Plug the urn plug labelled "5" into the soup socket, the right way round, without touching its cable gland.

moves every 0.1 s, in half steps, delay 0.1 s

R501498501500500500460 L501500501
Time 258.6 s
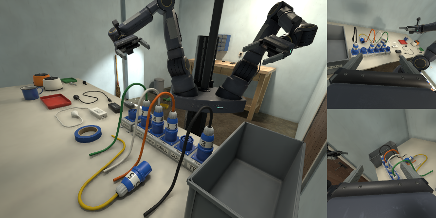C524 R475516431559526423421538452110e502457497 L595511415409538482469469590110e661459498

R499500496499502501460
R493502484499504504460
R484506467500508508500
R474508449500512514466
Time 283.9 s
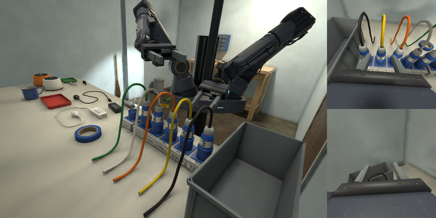C524 R511514366545510411411506456067e476470486 L541558384442550436426500568062e636479427

hold
hold
hold
hold
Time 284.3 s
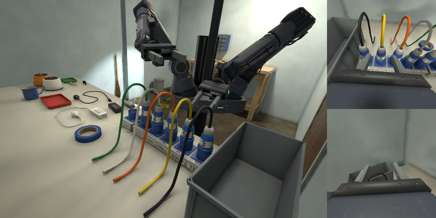C524 R511514366545511411411506456067e476470486 L541558384442550436426500568062e636479427

done
